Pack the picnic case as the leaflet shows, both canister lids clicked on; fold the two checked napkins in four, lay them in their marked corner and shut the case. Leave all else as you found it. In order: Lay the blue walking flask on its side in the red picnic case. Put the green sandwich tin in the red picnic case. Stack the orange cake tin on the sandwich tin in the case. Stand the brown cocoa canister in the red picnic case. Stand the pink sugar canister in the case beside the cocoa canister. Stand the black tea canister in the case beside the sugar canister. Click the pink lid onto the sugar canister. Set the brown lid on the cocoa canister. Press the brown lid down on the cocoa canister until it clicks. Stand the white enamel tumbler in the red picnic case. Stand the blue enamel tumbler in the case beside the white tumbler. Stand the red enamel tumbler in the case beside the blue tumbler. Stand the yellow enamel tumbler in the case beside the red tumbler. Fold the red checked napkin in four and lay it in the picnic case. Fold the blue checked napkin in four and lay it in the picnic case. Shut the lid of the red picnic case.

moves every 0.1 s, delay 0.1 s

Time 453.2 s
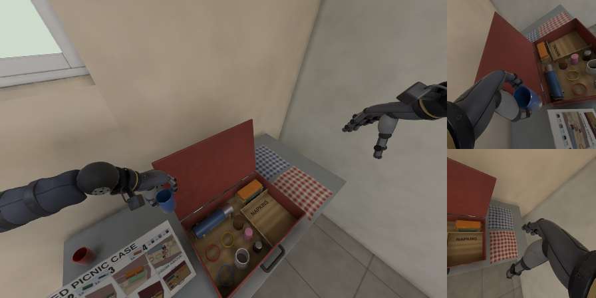C542 R598568335500600500494500600096t515488623i521606624m504606625r487607622l472604602e634574262 L455620320499600497440497420048t515485624i524423625m506422625r490457556l478458551e371574267 E497542

L550522492
L543529484501499500500
L536535476501497500500
L530538472501495500500t502480497i500509499m499510499e524535508
L526540469501494499500e523536501
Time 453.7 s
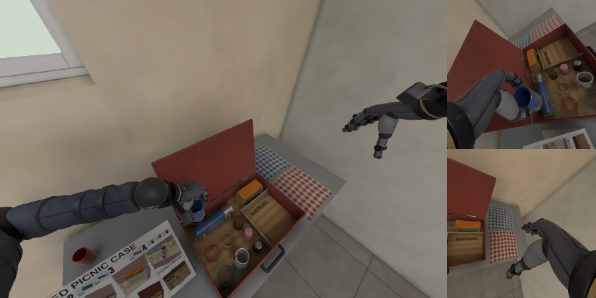C542 R598568334500600500494500600096t515488623i521606624m504606625r487607622l472604602e633574262 L477632314498600497440497420048t515485624i524423625m506422625r490457556l478458551e384587279 E497542

L524541469501494499500e523538495
L523542469502494499500e526540490
L524541469502494500500
L524541469501494500500
L523541470501492500500
